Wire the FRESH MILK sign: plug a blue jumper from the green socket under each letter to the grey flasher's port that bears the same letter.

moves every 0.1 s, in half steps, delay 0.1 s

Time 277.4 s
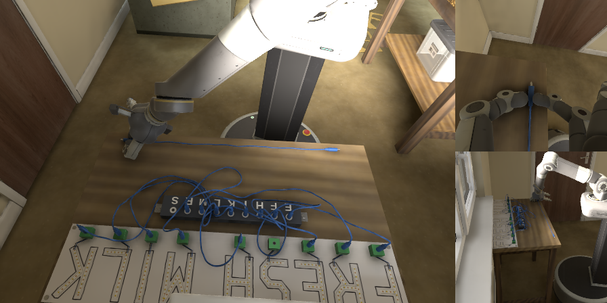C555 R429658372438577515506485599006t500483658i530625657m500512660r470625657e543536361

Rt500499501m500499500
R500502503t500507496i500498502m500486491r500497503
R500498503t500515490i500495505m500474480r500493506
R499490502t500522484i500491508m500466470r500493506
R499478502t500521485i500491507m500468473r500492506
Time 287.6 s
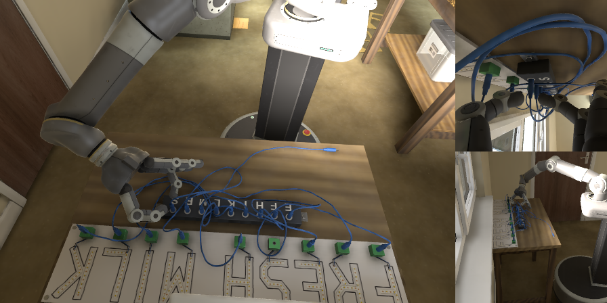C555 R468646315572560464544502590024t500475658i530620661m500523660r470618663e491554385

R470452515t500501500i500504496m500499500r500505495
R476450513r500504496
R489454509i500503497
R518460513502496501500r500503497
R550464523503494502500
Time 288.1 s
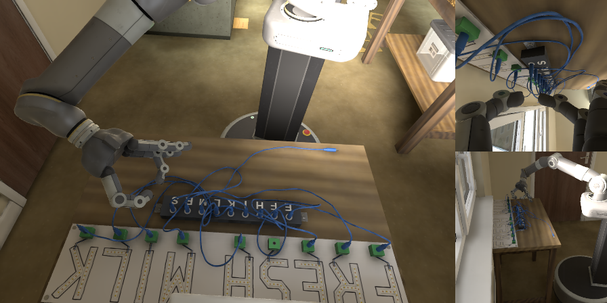C555 R464632319572560465543502590023t500476658i530620661m500522660r470620661e491545388

R580470529503494502500i500503497
R597478536505492503500r500503497
R609486543508490503500i500503497
R617490546508490503500i500503497r500503497
R620494548506488502500i500503497r500506494
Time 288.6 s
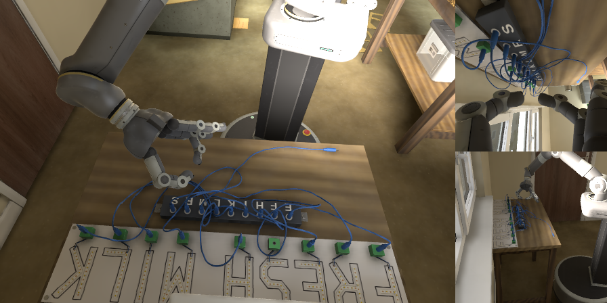C555 R491627330572564472538499593023t500476658i530617663m500522660r470618663e507519388

R620496548506488502500
R619500547507488505500r500507494
R621502546507488505500
R620504548508488503500r500503497
R619508547509488504500i500506495r500503497
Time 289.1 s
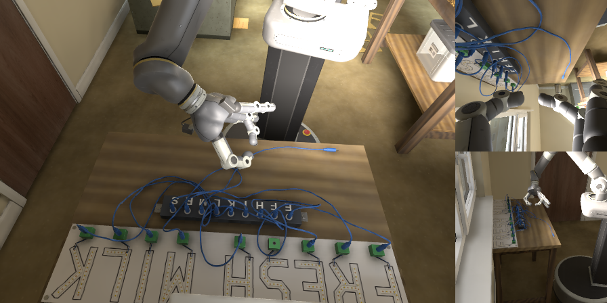C555 R525627343571568482528496596023t500476658i530616665m500522660r470623659e526503391

R617512546508488506500e557462516
R619514547508488506500r500505496
R617518546507486505500i500505496
R617524543507486507500i500505496
R614534543507484507500i500505496r500501499
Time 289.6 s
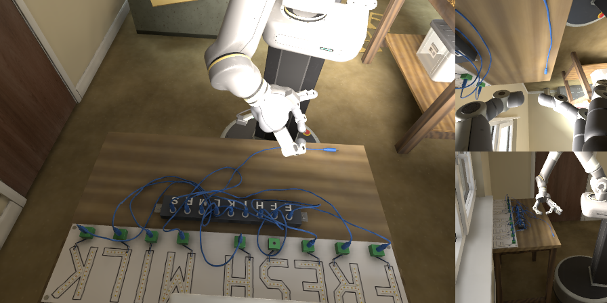C555 R558632356569573495518491598023t500476658i530620661m500522660r470625657e542495394

R609544543507484507500i500504496
R589562533509484509500
R568576526507486507500
R538572515504492505500
R513558506
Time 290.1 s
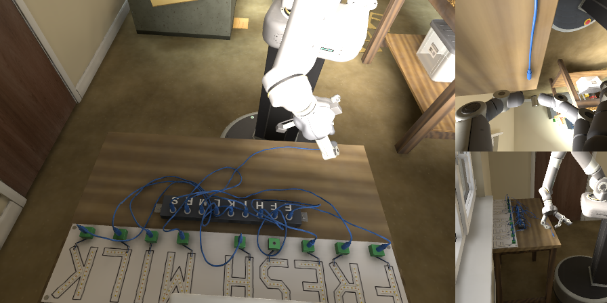C555 R580649365564577508505485599023t500476658i530624657m500522660r470625657e551502383

R500532503
R500510500
R500500500
hold
hold
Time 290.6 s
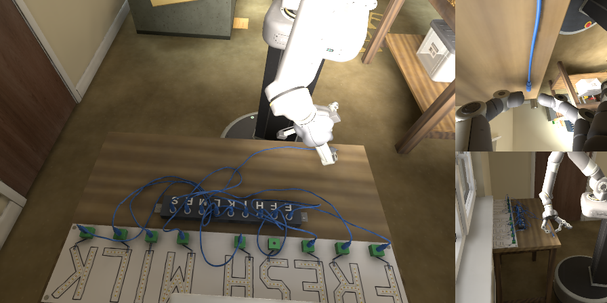C555 R580654365563577508505485599023t500476658i530624657m500522660r470625657e551505380

hold
R498510499t500505500m500495501
R498520499
R498522499m500495500
R500516500500502500500t500504500m500494500
R500510500t500503500m500494500
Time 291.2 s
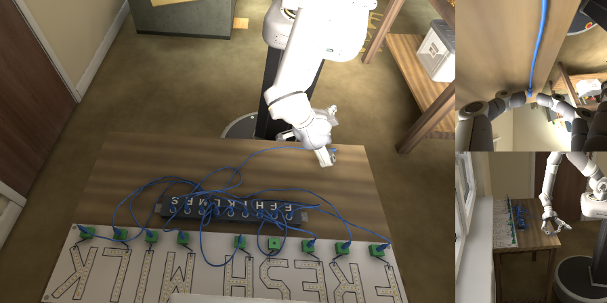C555 R580657365563577508505485599014t500480658i530624657m500518661r470625657e550508377

R500506500t500503500m500495500
R500506500t500503500m500494500
R499506502t500503500m500494499
Rt500503500m500499499
Rt500502499i500499501m500493496r500499501
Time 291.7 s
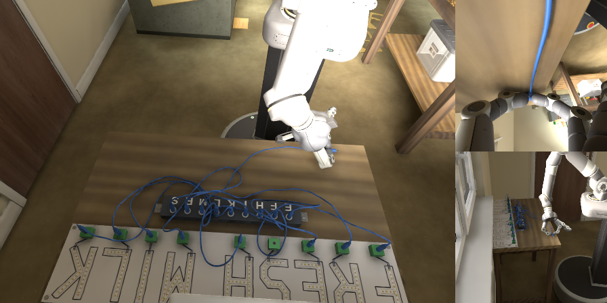C555 R580658364564577507506486599004t500484658i530624657m500511661r470625657e549509377

R499502502t500511493i500495505m500480486r500495504
R499498502t500518487i500493506m500468475r500493506
R499490502t500521485i500493506m500465471r500493506
R500478500i500492506m500466473r500492506
R500470500t500519487i500492506m500470477r500492506
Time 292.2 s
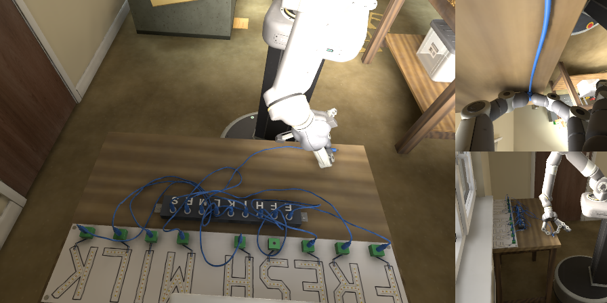C555 R580657364563577507506485599003t500484658i530618663m500510660r470618662e550507378

R502466501t500516489i500492506m500474482r500492506
R502468501t500513491i500492505m500479486r500492505
R500474500t500512492i500492505m500481488r500492505
R497486500i500492505r500492505
Ri500492504r500492505
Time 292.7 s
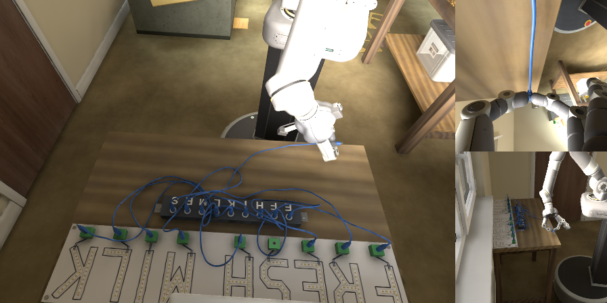C555 R580649364563577507506486599003t500484658i530606671m500510661r470606671e552501384

R500500500
hold
R500494500500498500500i500496502r500499500
R498472496499494502500
R494448491499488504500
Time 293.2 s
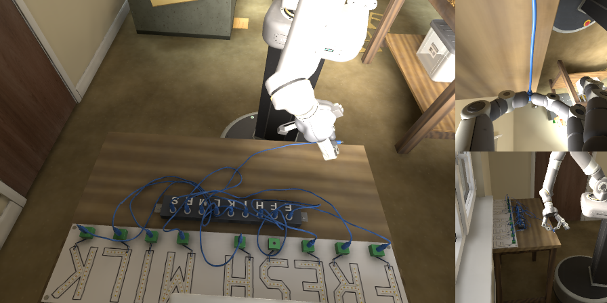C555 R580648365563577508506485599003t500484658i530598675m500510661r470599675e552501384

R490436483499474512500i500498501r500498501
R485436472497458518500t500514491m500478485r500497501
R479442463495450521500t500516489i500499500m500475482
R476452461494450523500t500518487m500472478r500498501
R473460462492450521500t500520485m500469475r500498501
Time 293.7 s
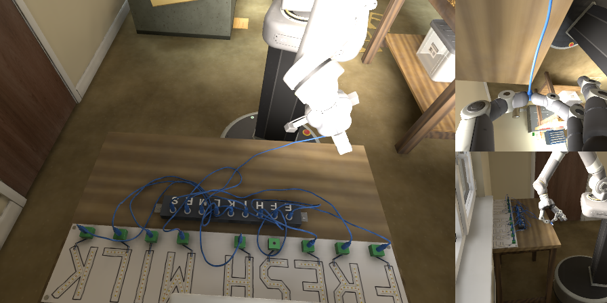C555 R575631358546586523474488596003t500484658i530595677m500510661r470596676e562491396

R473466459489448519500t500522484m500466472
R473472459487448518500t500523482m500465470
R474476460487448518500
R474480460484450516500
R473484462482450515500
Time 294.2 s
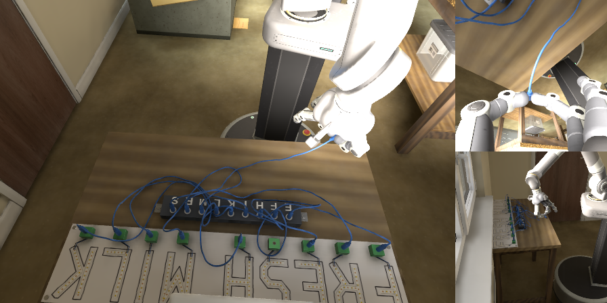C555 R567623347516595528434489574003t500484658i530595676m500510661r470595676e567489399

R472486463481450513500
R473488462479450512500
R472490463479450509500
R471494465477450508500
R473496466475450504500
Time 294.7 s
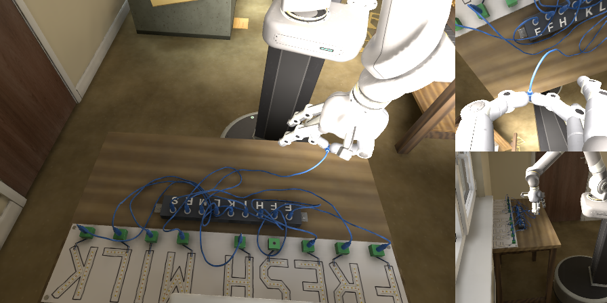C555 R559619337497599514409491540003t500484658i530595676m500510661r470595676e568487402

R474496467476450503500
R473496466477452501500
R473500466477452498500
R471502468476450496500
R471502468476452493500
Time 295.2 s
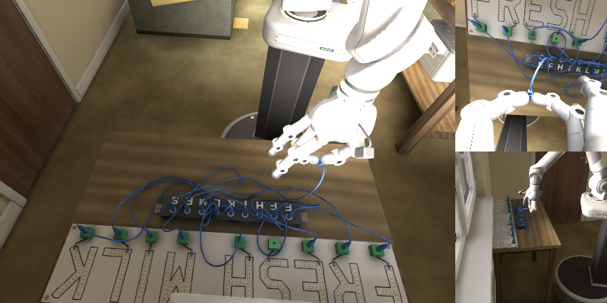C555 R551619327494599489400493494003t500484658i530595676m500510661r470595676e563484408

R474504472479456492500
R477504474481462492500
R480506476485464490500
R482508477486464488500
R480508476486466488500
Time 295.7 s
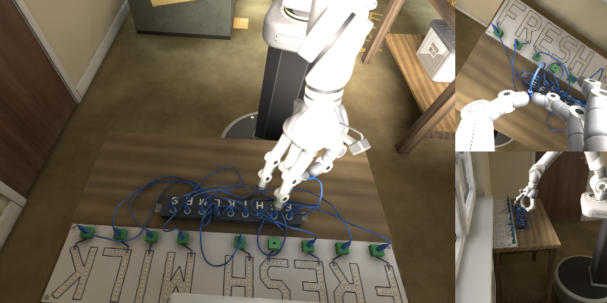C555 R544620318511595471413495452003t500484658i530595676m500510661r470595676e545486408

R480508476486464488500
R480510473486460485500e399534490
R478512472487458481500e389548488
R475512470486454478500
R477516469487452476500
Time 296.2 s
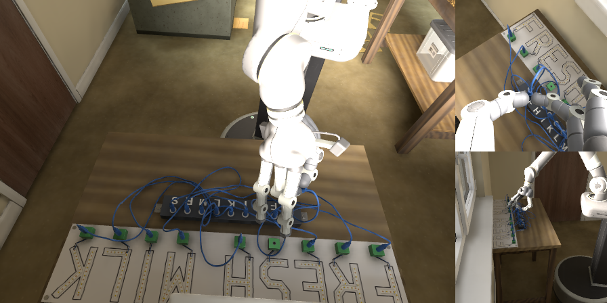C555 R540622311532589467434497425003t500484658i530595676m500510661r470595676e526493405

R479518468490450476500
R479522468493450475500
R481524467494452474500
R485526470496452475500
R487526474498456479500
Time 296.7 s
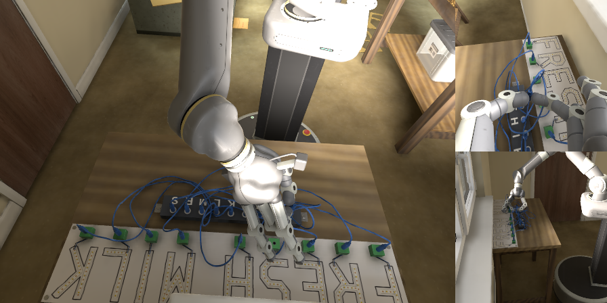C555 R534628302566574486480499402003t500484658i530595676m500510661r470595676e499525391

R490528476501460481500
R491530479503464482500
R494532481503470485500t500524483m500463469
R495534482504476488500
R499540487503484492500
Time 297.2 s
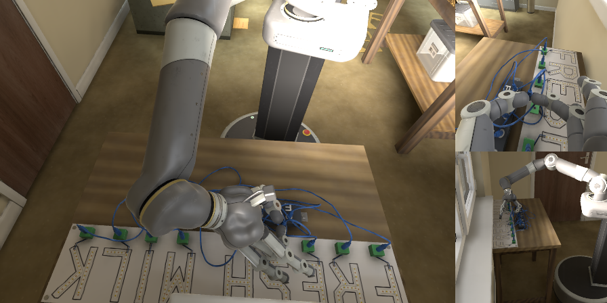C555 R531636296578562513515501401002t500484659i530595676m500510661r470595676e502557374

R501548491t500525482m500463468
R500534497i500499500r500499500
R498512499t500522485i500496501m500467474r500497501
Rt500519487i500492503m500471478r500494502
Rt500516490i500493503m500475483r500493503
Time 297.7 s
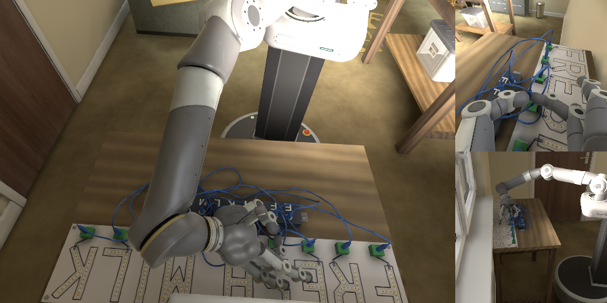C555 R531644295578560517520501402002t500484659i530592677m500510662r470593677e505566370

Rt500514492i500498501m500478486r500497501
R499502502i500503499r500501499
R497508500497500500500i500505498r500504498
R498512499
R498510499t500514491i500503499r500504499
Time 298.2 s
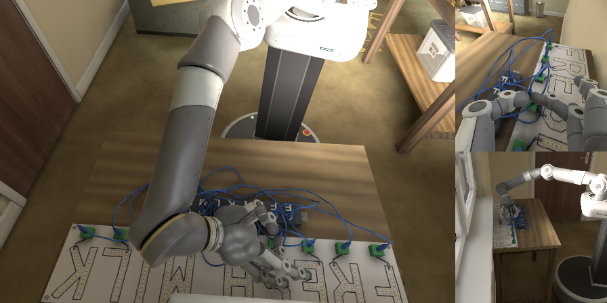C555 R531645295578560516520501402002t500485660i530590678m500510662r470590678e505566370

R500506500
R500504500
hold
hold
hold
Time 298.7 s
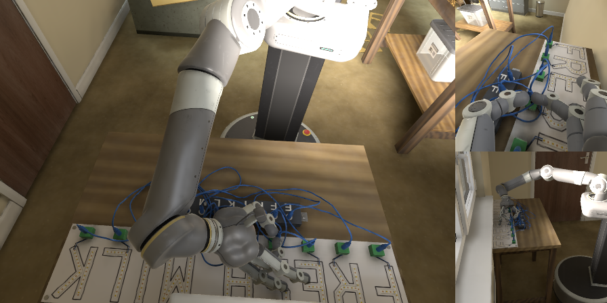C555 R530646295578560516520500402002t500485660i530593677m500510663r470594677e505567370

R498500496
R496500492
R496500492i500501499
R494498491
R494500491
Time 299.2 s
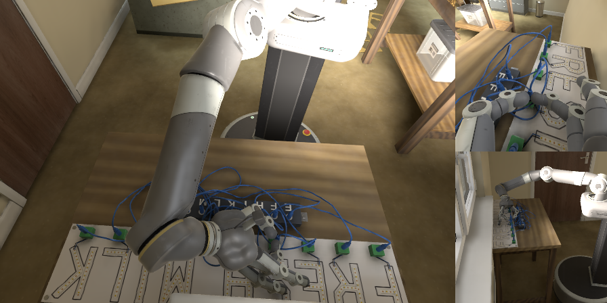C555 R530646293578560516520500402002t500485660i530593677m500510663r470594677e506569369

R494500491
R495500489
R494500491
hold
hold
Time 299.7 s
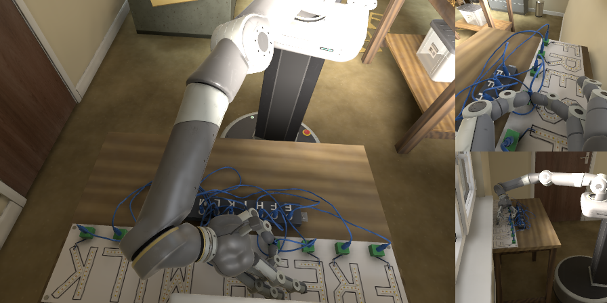C555 R528646290578560516520500402002t500485660i530594676m500510663r470594677e510576367

R504500505
R508500510
R506498512
R505498511
hold
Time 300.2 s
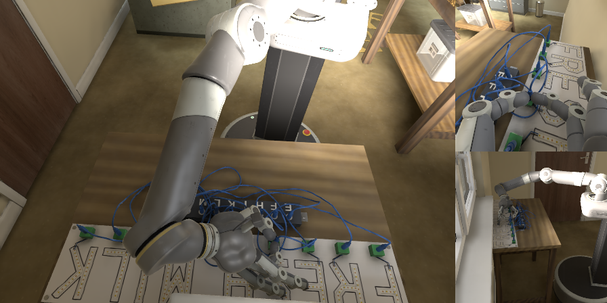C555 R529646293578560516520500402002t500485660i530594676m500510663r470594677e507572368

R502498501
hold
hold
R497502500
R494504498
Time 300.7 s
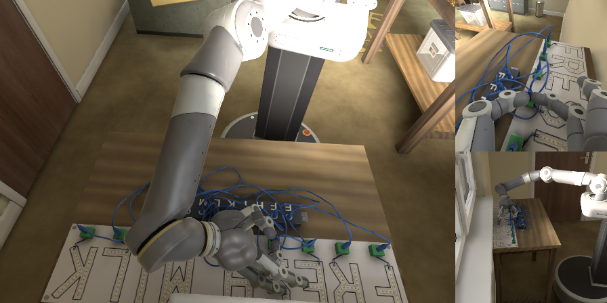C555 R529646293578560516520500402002t500485660i530594676m500510663r470594677e506570369

R491504496
R492500494
R490500493
R489500495
R490500493
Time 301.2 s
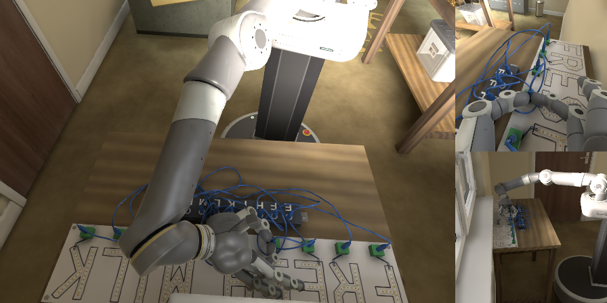C555 R527647292578560516520500402002t500485660i530594676m500510663r470594677e508575368

R493500495
R497500498t500515490m500476483
Rt500514491m500478485
R505500503
R510498507
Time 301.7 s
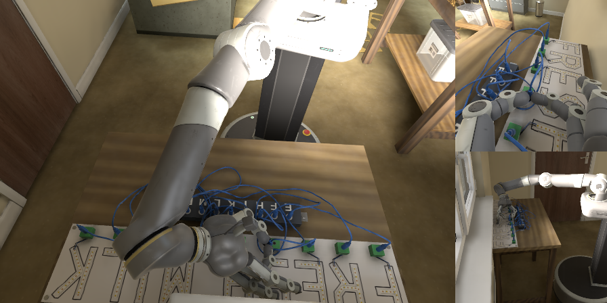C555 R526647291578560516520500402002t500485660i530594676m500510663r470594677e510578367

R511496508
R513498509
R511502508
R508502506
R505500503
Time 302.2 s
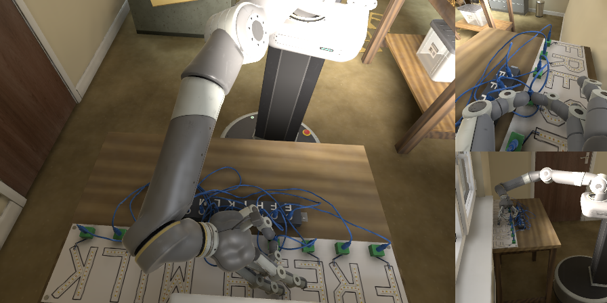C555 R529647293578560516520500402002t500485660i530594676m500510663r470594677e507571369

hold
hold
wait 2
R500500497502502501500
hold
R500502500500500500500
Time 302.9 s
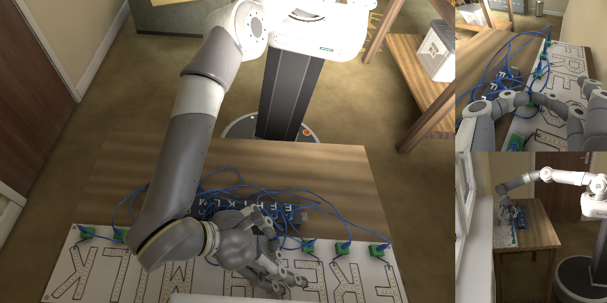C555 R529647293578560516519501402002t500485660i530594676m500510663r470594677e506570369

hold
R500502500
R500504500
R500506500
Rt500515490m500476484
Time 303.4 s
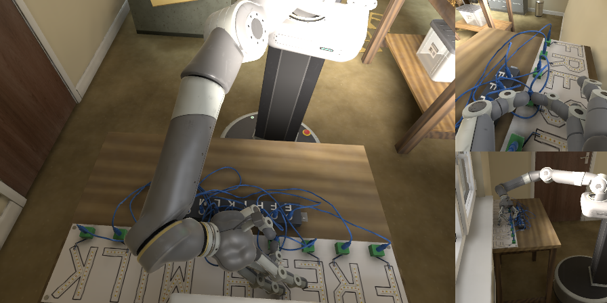C555 R529647293578560516519501402002t500485660i530594676m500510662r470594677e507571369

R500506500t500517488m500473480
Rt500519487m500469477
R500506500t500522484m500467473
Rt500524483m500464470
R500506500t500526480m500461466
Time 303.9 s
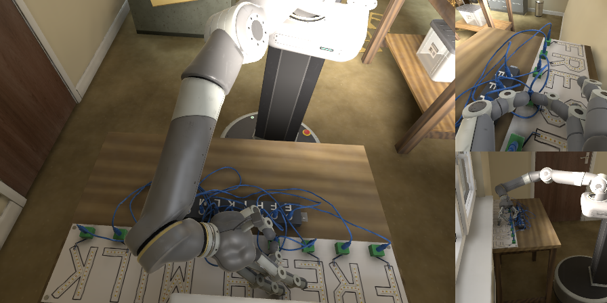C555 R529648293578560516519501402002t500485660i530594676m500510662r470594677e507572369

R500508500
hold
hold
R502504501t500525481i500501500r500501499
R502502501t500519486i500508497m500470476r500508496
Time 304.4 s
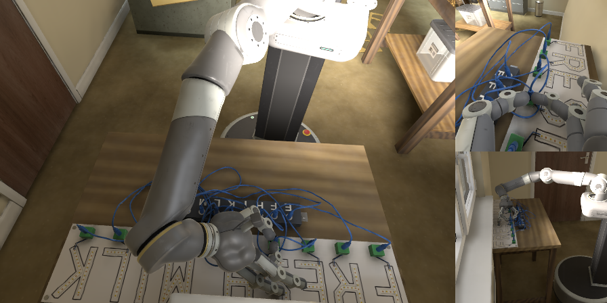C555 R529648293578560516519501402002t500485660i530595676m500510663r470594677e507572369

R500500500t500506494i500516491m500490490r500519490
Rt500497498i500522487m500505497r500520488
R502496501t500495498i500520487m500508497r500516489
R506490502i500514490m500509499r500513490
R510492502i500509493m500506501r500511491
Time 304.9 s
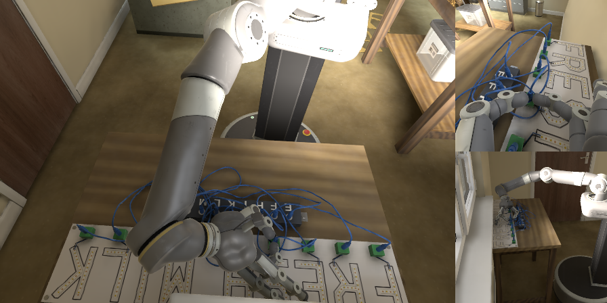C555 R530647293578560516519501402011t500481658i530620661m500516659r470617663e506570369

R514498505t500499500m500502501r500508494
hold
R502498501m500499500
Ri500502498
hold
Rt500504500i500502498m500496500
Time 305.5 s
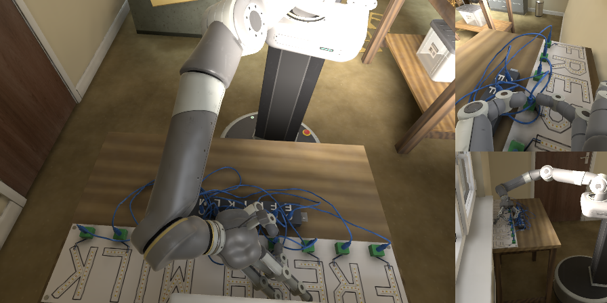C555 R531647294578560516519501402014t500480658i530623659m500518660r470625657e506568370

R500498500t500505500m500495500
Rm500495500
Rt500504500m500495500
R500502500t500498500m500495500
Rm500494500
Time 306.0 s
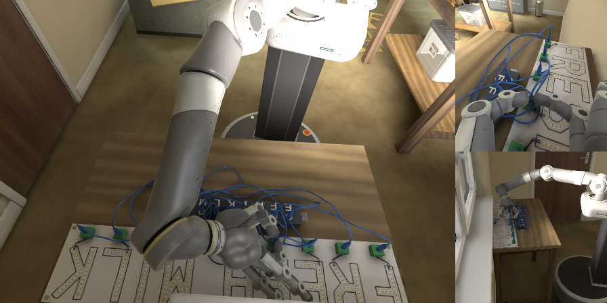C555 R531647294578560516519501402005t500484658i530622659m500513661r470625657e506568370

R500504500t500500499m500498499
R500506500t500510495i500500499m500486491r500498502
R502508501t500519489i500497503m500474480r500494505
R502510501t500522487i500494505m500469475r500491508
R502512501i500494505r500492507
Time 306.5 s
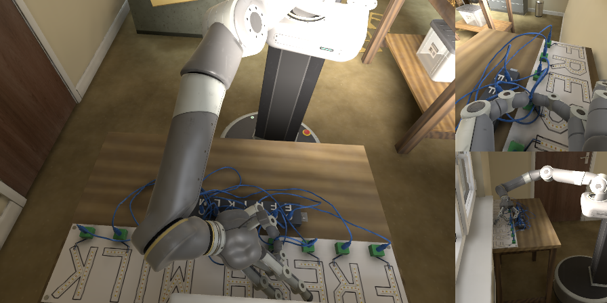C555 R532647294578560516519501402003t500485657i530619662m500511660r470621660e506568369

R500514500t500521487i500493505m500468475r500492506
R500516500t500521486i500494504m500467474r500493505
R500518500t500522486i500495503r500495504
R500516500t500522485i500494504m500466473r500499501
Ri500492505m500465472
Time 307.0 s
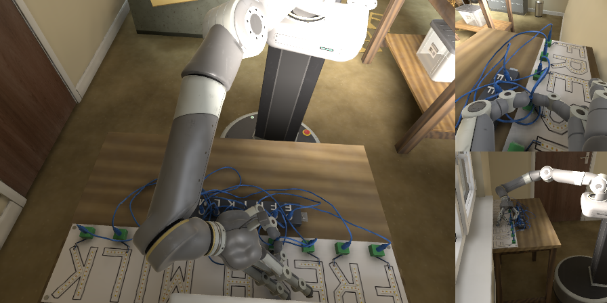C555 R532648294578560516519501402002t500486657i530610668m500511660r470608670e506569369

Rt500523484i500492505
Ri500495503r500499500
Ri500497502
Rr500501499
R500510500t500516489i500505497m500474481r500507495
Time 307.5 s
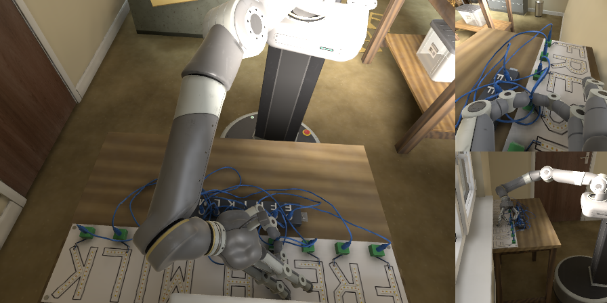C555 R532648294578560516519501402002t500486657i530602674m500511660r470604673e506569369

R500504500t500502497i500511493m500494494r500516488
R500502500t500492501i500520485m500509499
R500500500t500490501i500517487m500512500
R496498499t500489502m500512501
R491494499t500493501i500507494m500507502r500506495
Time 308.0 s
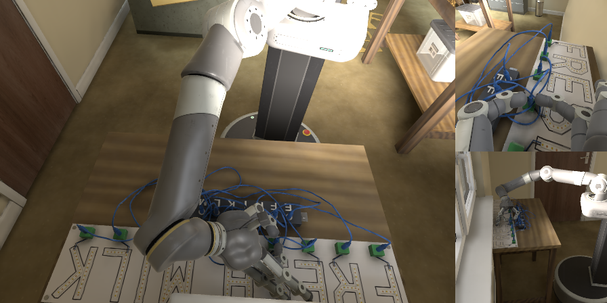C555 R532648294578560516519501402016t500479658i530620661m500519659r470613667e506569369

R485486497t500498500m500501501
R476474496m500499500
R470462494t500501500r500507495
R467452494
R475450494
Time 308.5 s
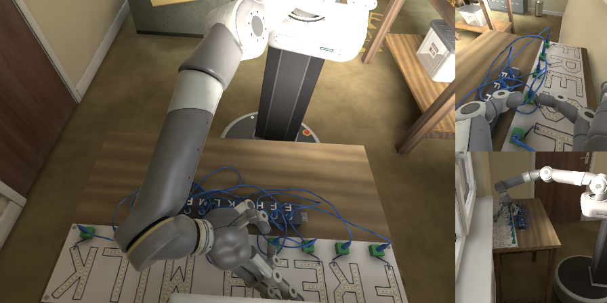C555 R525640292578560516519501402023t500476658i530625657m500522660r470616665e507569369

R482456497r500505496
R491476499r500505496
Rr500505496
Rr500505495
hold
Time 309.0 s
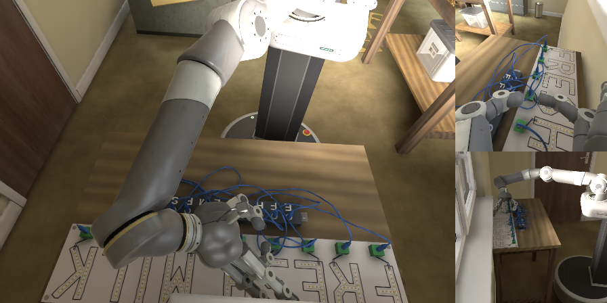C555 R522634292578560516519501402023t500476658i530625657m500522660r470621660e507569368

R502494501t500496500m500504500
R501472506499500504500t500487501m500513501
R499446512497500508500t500484507m500520512
R503432524496500509500t500483512
R502436536496500512500e474388550
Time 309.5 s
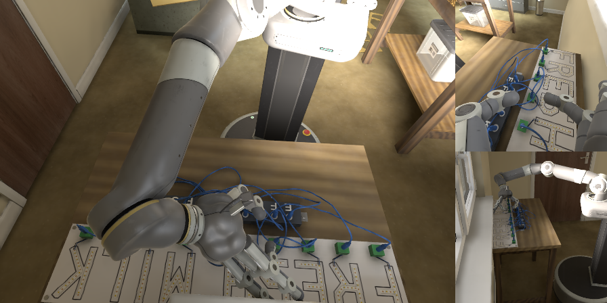C555 R522624295575564515519501402055t500462664i530624657m500540669r470624657e504553373

R503442544496500512500e470398560
R504446557495500514500e470400570
R505452572496500517500t500499500e486390576
R506456582497498518500t500500499
R508464596498498516500
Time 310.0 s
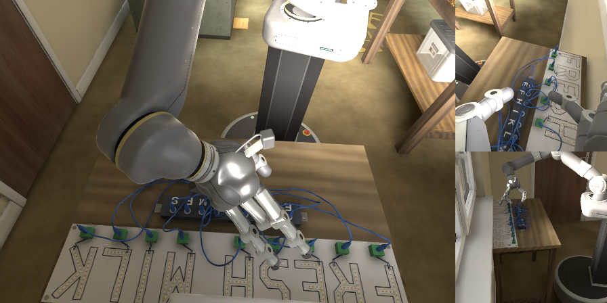C555 R523612309566574513519500402065t500455671i530625657m500543672r470624657e499529388

R507470608497500515500
R506476619498500513500
R509482626499498512500
R510490622500498510500
R507492615500498507500
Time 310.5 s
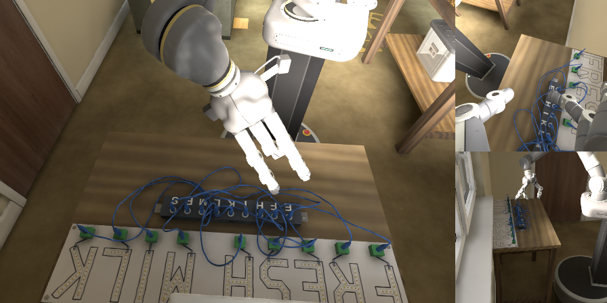C555 R526605341555583510519499402064t500455670i530625657m500543672r470624657e507500414

R505496594501498506500
R503498568
R502500538
hold
hold
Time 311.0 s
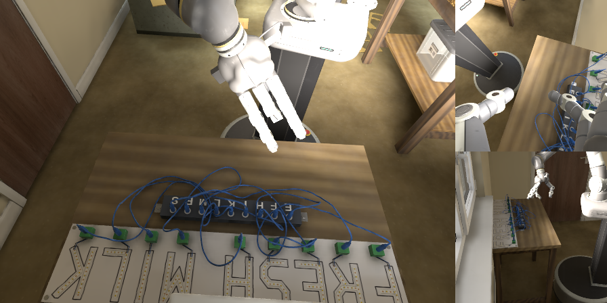C555 R527605361552585510519500402064t500455670i530625657m500543672r470624657e518488429

R500500497500500500500
hold
hold
hold
R500500500
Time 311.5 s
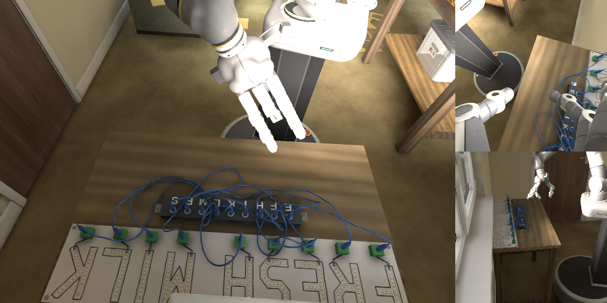C555 R527605360552585510519500402064t500455670i530625657m500543672r470624657e518488428

hold
hold
hold
hold
hold
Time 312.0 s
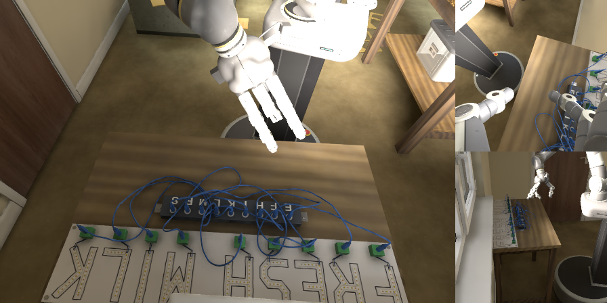C555 R527605360552585510519500402064t500455670i530625657m500543672r470624657e518488428

done
